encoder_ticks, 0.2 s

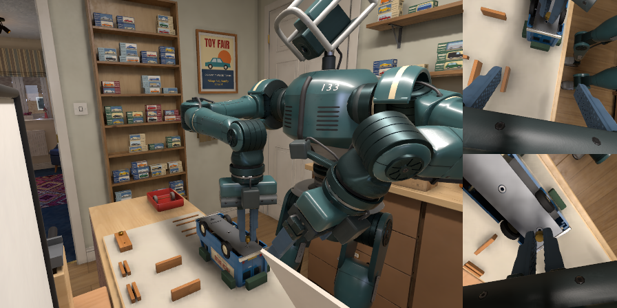R joints 86 2 -94 82 -93 86 -156, 430 68 111, 0 -1 -100, -83 56 0, 11. L joints 64 59 -61 99 -71 81 -62, 447 211 163, -7 -56 -82, -99 13 0, 100. Torso joints 450. Base. Camera 773 432 390, -63 -75 -21, -76 64 -2
3029,2072,980,2980,990,3028,272,11,2775,2724,1353,3178,1235,2970,1342,100,450,0,0,2048

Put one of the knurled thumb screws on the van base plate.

3023,2076,976,2984,982,3018,273,0,2775,2724,1353,3179,1235,2970,1342,100,450,0,0,2048
